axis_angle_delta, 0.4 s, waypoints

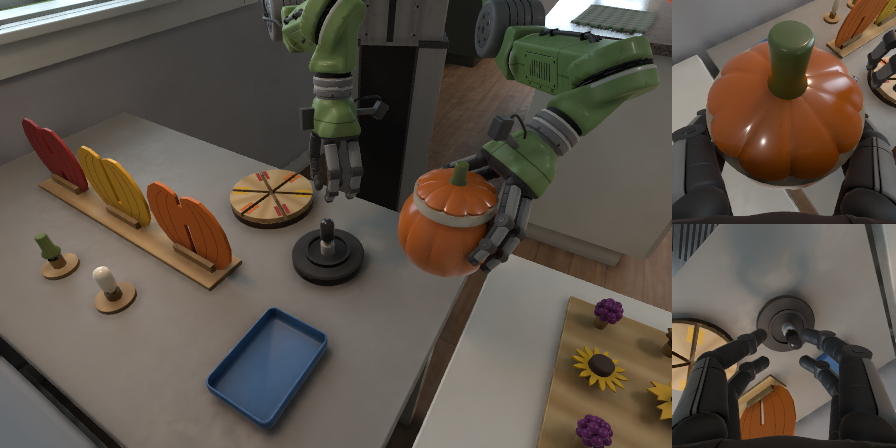R 385 -90 138, 22 2 -98, 88 43 20, 36, tips 18 -26 147, 18 26 146, -18 26 146, -18 -26 146. L 508 86 173, 29 -63 -72, -91 -42 0, 123, tips 19 69 147, 18 -70 146, -18 -67 147, -18 67 147. Base. Camera 923 -36 528, -75 -7 -66, -9 100 0

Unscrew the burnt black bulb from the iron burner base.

right position: 3.9 -2.5 -1.1; rotation: 0.06 0.44 -0.89 28.0; gripper: 3.7; thumb: 0.0 -0.1 0.0; index: 0.0 0.0 0.0; middle: 0.0 0.0 0.0; ring: 0.0 0.0 0.0
left position: 0.2 0.5 0.1; rotation: 0.75 -0.47 0.46 0.4; gripper: 10.8; thumb: -0.1 -2.4 0.5; index: 0.0 4.4 0.3; middle: 0.0 4.0 0.2; ring: 0.0 -4.1 0.2
base: 0.0 0.0 0.0
